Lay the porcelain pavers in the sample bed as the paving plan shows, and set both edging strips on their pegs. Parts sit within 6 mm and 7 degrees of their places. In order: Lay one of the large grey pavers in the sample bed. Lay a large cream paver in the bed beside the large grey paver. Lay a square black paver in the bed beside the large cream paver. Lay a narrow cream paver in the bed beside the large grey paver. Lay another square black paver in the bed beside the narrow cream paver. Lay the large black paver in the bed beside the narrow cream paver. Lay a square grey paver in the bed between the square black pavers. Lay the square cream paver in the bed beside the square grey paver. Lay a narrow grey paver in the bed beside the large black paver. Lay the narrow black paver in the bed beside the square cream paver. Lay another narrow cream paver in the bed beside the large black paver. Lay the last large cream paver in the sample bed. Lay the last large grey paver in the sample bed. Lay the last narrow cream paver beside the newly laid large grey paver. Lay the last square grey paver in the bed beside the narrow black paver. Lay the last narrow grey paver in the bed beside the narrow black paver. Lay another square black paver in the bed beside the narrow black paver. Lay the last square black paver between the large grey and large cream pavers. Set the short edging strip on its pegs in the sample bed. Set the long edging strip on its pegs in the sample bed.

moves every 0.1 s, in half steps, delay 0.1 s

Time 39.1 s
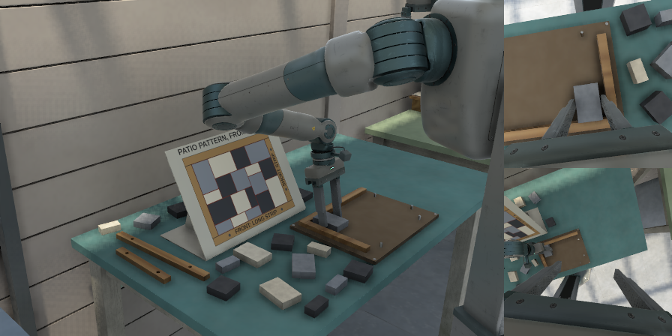C522 R626565640500600500594500534128e709512647 L561676596515598486432500427062e486580559

L503488499501500532500
L503486499499502542500
L501486498501504544500
L494488492500504534500
L486492483
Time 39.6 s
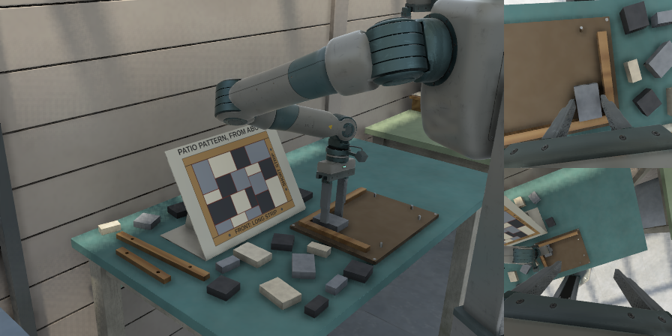C522 R626565640500600500594500534128e709512647 L561674596492599486433485428062e493580568

L479496479
L480498477
L486500483
L493500489
hold
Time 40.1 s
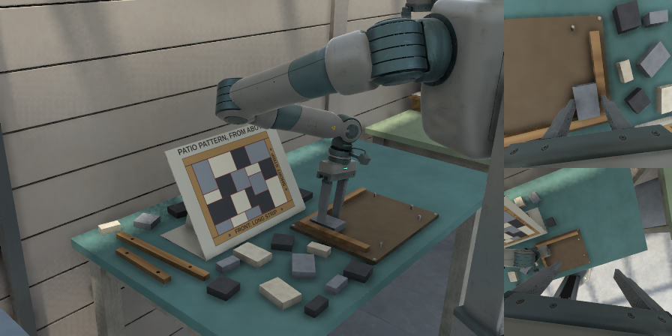C522 R626565640500600500594500534128e709512647 L558674593487598487433481428062e494579569

hold
hold
hold
L504476501
L504454501503500499500
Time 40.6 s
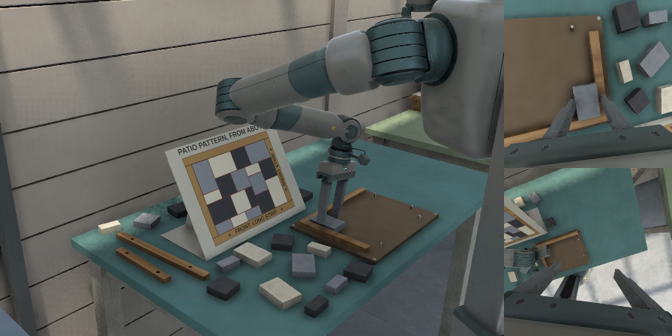C522 R626565640500600500594500534128e709512647 L558674593487598486433481428062e494579569

L490444493503500497500
L466454475503500497507
L433472452504498495500
L407484435506498494500
L391494420509498492500e409460364
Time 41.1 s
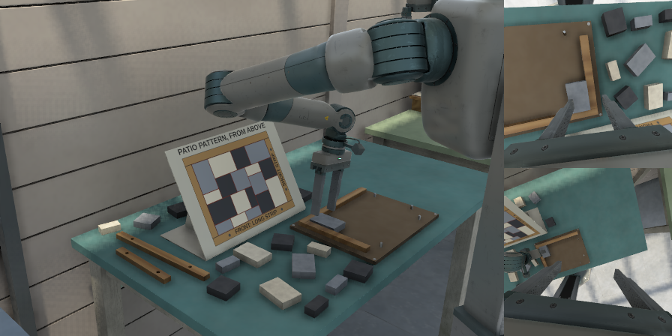C522 R626565640500600500594500534128e709512647 L551665589489599489433484427069e487574564

L387500414509500492500
L387500414509500492500
L386500416506500494500
L386500416508498494500
L388500416508498494500
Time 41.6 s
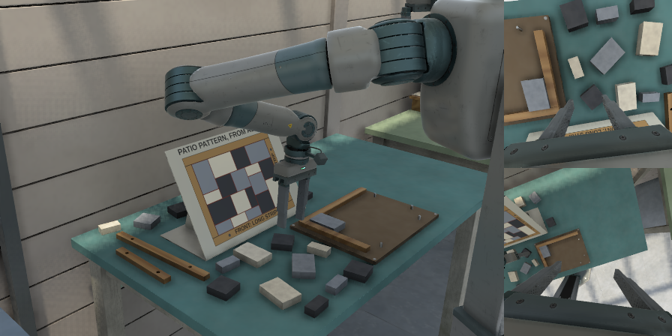C522 R626565639500600500594500534128e709512647 L527665572495600495433493426069e469565532

L393504420508498494500
L403508428506500494500
L423516444
L449520461503500499500
L475516480
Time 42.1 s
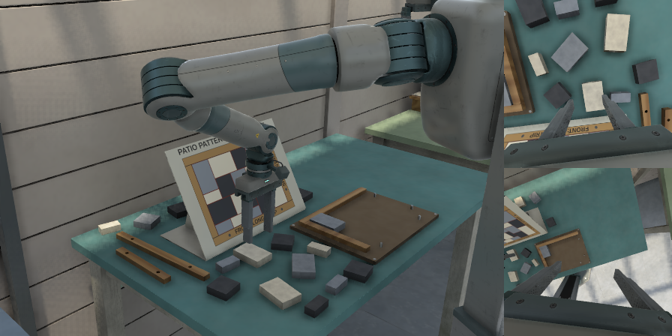C522 R626565639500600500594500534128e709512647 L506667557500600500433500426069e464555500

hold
hold
hold
hold
hold
hold
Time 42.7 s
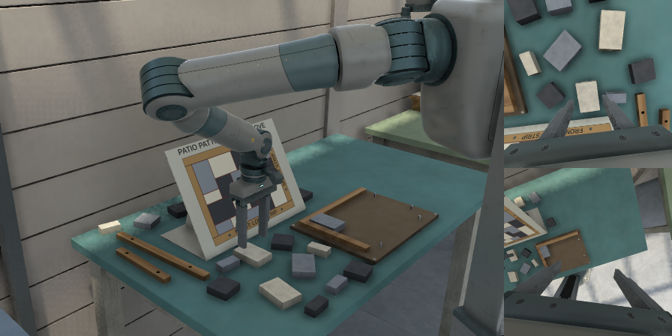C522 R626565640500600500594500534128e709512647 L504669555500600500433500426069e464555496

hold
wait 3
L504496501
hold
hold
hold
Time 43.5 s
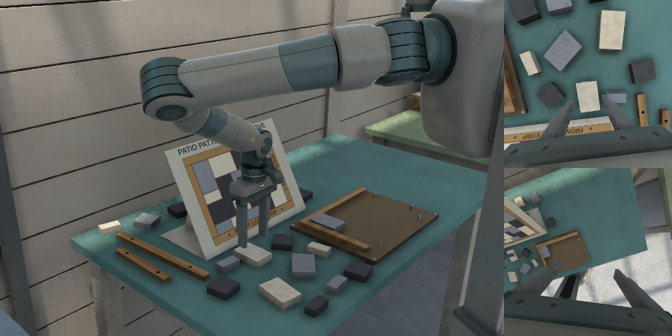C522 R626565640500600500594500534128e709512647 L504669555500600500433500426069e464555497

L503518499e499504516
L503538499
L502548501
L502544501
L502532501
L503520499
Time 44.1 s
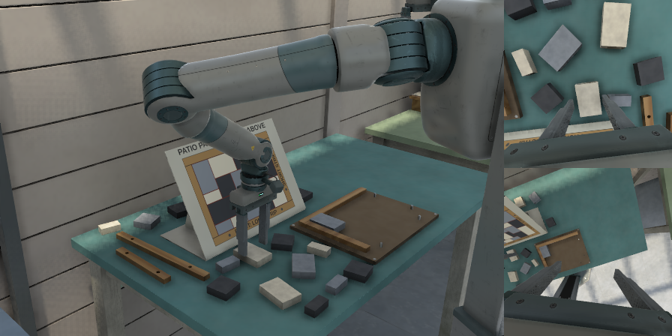C522 R626565640500600500594500534128e709512647 L504676556500600500433500426069e464557501

hold
hold
hold
L503498499500500500460
L503498499500500500460
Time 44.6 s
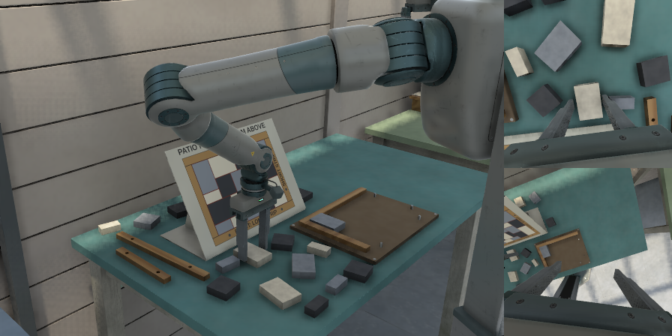C522 R626565640500600500594500534128e709512647 L504678556500600500433500426069e464559502

L503498499500500500460
L503498499500500500490
L503498499500500500490
L503498499500500500490
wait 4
L503474499
L504450501500496500500
L515428511502482501500
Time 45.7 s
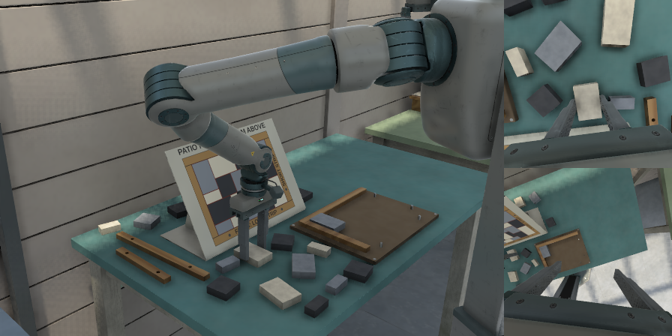C522 R626565640500600500594500534128e709512647 L504678555500600500433500426057e464559501

L531424520502468501500
L548438534500458500500
L561458545500454500500
L569480553500454500500e504524581
L575490555500454500500
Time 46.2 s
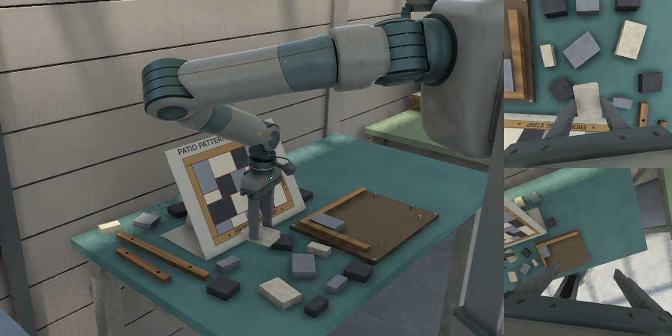C522 R626565639500600500594500534128e709512647 L510665560500600500451500413057e464556503

L575496555500454500500
L575496553501454498500
L577496554503452499500
L577496556503452499500
L577498556502454501500
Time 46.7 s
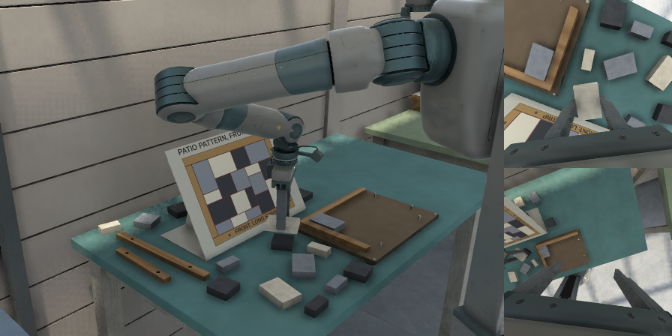C522 R626565640500600500594500534128e709512647 L525664572500600500483500401057e467564521

L575498555500454500500e534540591
L575498555500454500500e537538587
L575496555501452498500e541534584
L575496555501454498500
L573496555502454501500
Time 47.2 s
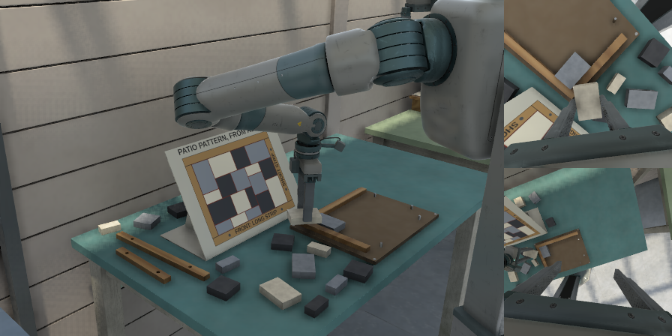C522 R626565640500600500594500534128e709511647 L541664584500600500517500402057e474573539

L573496555502454501500
L573496555502452501500
L575498555501452498500
L575498553501454498500
L574502553500454500500
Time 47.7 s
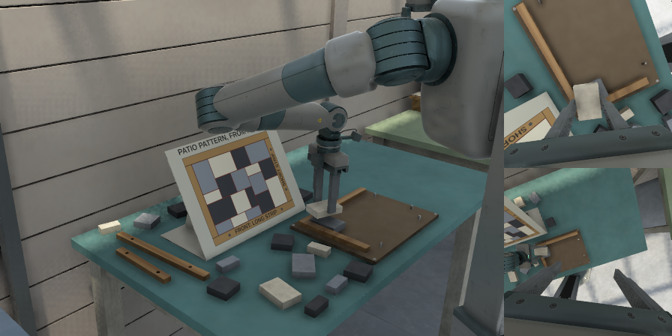C522 R626565640500600500594500534128e709511647 L557664596500600500550500413057e484581554

L570506551502456501500
L558514541502466501500
L543518530502480501500
L524514516
hold
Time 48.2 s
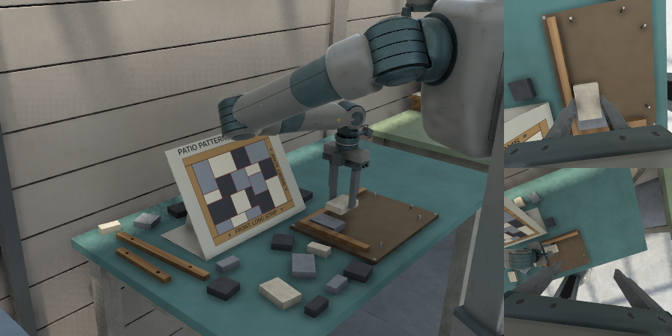C522 R626565640500600500594500534128e709511647 L570667607500600500572500431057e497589565

hold
hold
hold
hold
L501496498500498500500
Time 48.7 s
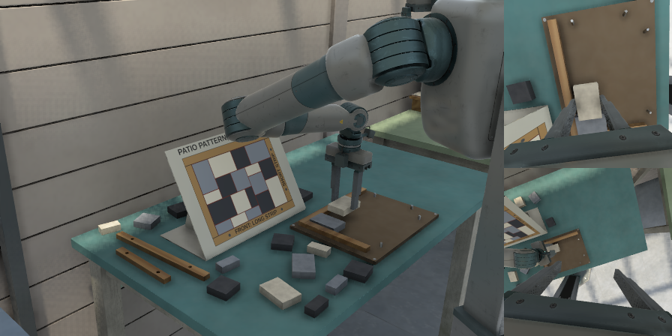C522 R626565640500600500594500534128e709511647 L571668608500600501573501431057e498590566

hold
hold
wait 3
L497498497
hold
hold
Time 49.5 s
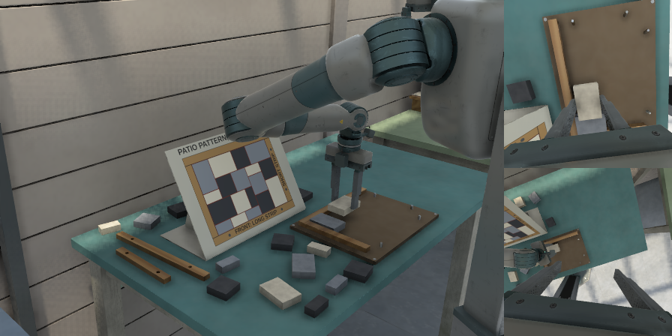C522 R626565640500600500594500534128e709512647 L571668608500600500573500432057e498590566

hold
hold
L499512497
L499524497497500501500
L497534495e506510500
L496532492e504508499
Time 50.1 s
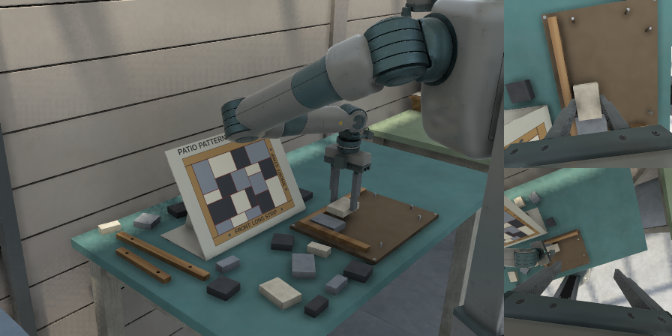C522 R626565640500600500594500534128e709511647 L571670607500600500573500432057e498591565

L496526492
L497518495
hold
L501502498
L501500498
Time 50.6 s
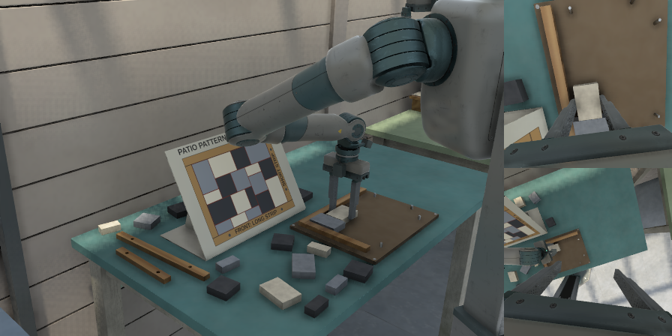C522 R626565640500600500594500534128e709512647 L570675607499600499573500432057e499592565

hold
hold
L501502498500500500510
L501502498499500502505
hold
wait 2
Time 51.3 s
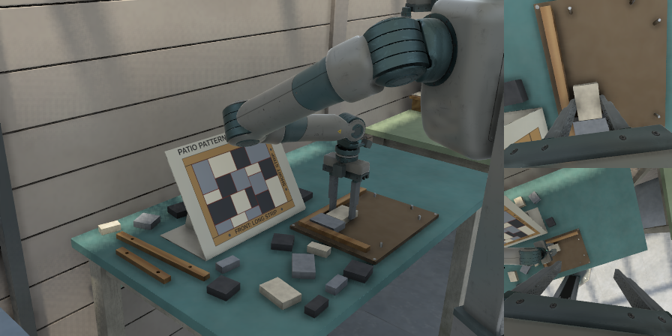C522 R626565640500600500594500534128e709512647 L570675607500600499573500432057e499592565

hold
hold
hold
L501494498505500504500
L501492498512500510500
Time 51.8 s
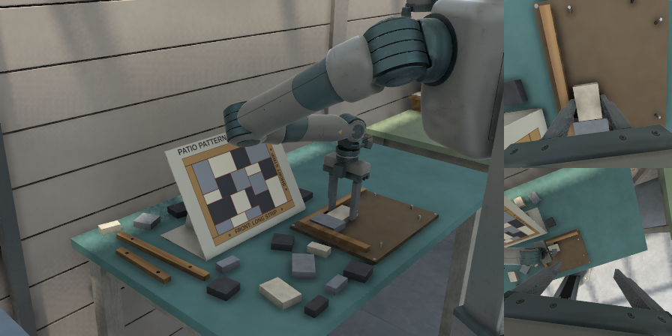C522 R626565640500600500594500534128e709512647 L570676607499600499573500432062e499593565

L501488498520500517500
L501488496522500522500
L497488501519500519500
L489492509
L483496515
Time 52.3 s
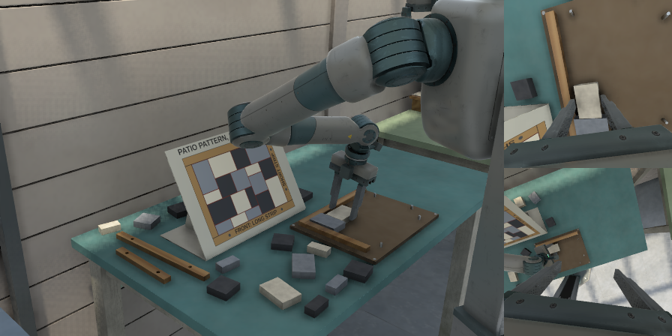C522 R626565640500600500594500534128e709512647 L570674607487599512572517433062e501594566

L478498516
L481498513
hold
hold
hold
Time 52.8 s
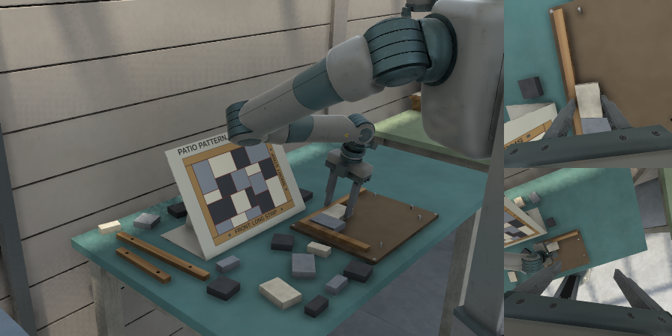C522 R626565640500600500594500534128e709512647 L567674610487598512572518433062e500593566

hold
L503478497
L506456495497500501500
L501438503496498501500
L493438515489496501511
L474454544485496500500
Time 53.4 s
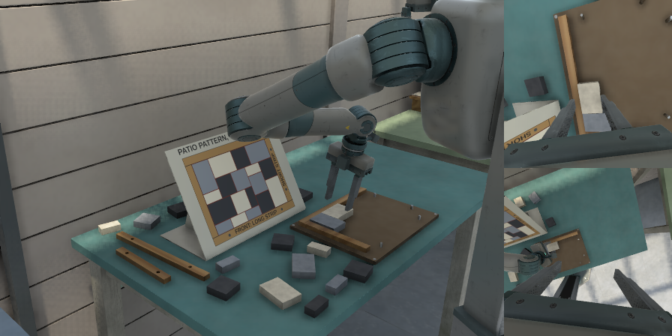C522 R626565640500600500594500534128e709512647 L567667610486598511572517433062e500590568

L454472573483494501500
L439492594481494500500
L432502602479492500500
L429508605479494500500
L430508604482494498500
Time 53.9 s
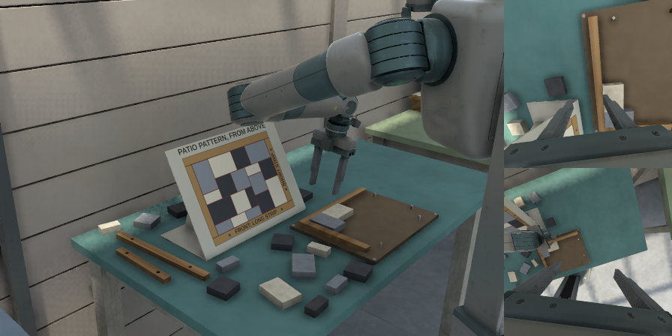C522 R626565640500600500594500534128e709512647 L557663627486599496575508435073e501583575

L436512597484494499500
L444514585485496500500
L457520564
L470522543496500501500
L483518520
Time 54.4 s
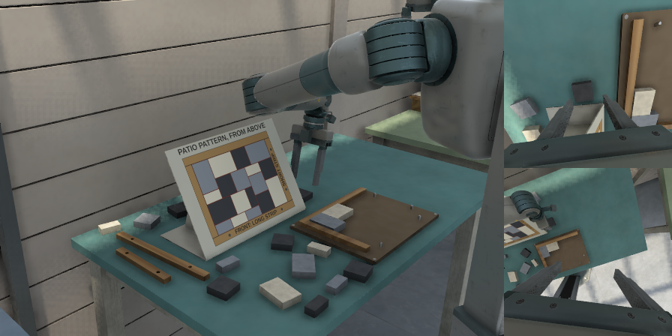C522 R626565640500600500594500534128e709511647 L544667646487598484578500437073e510579585

hold
L498502499
hold
hold
hold
hold
